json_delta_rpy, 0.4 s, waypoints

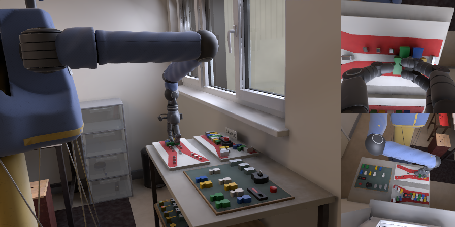R 663 126 41, 0 1 -100, 16 99 1, 16, tips 0 -22 159, 15 15 161, -15 17 160. Camera 59 -1309 537, 37 90 -21, 92 -39 -7

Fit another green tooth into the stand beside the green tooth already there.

{"arm": {"position": {"x": 0.4, "y": 0.0, "z": -2.5}, "grip": 0.09, "thumb": {"thumb_x": 0.0, "thumb_y": 0.0, "thumb_z": -0.5}, "index": {"index_x": 0.0, "index_y": 0.0, "index_z": -0.5}, "middle": {"middle_x": 0.0, "middle_y": 0.0, "middle_z": -0.5}}}
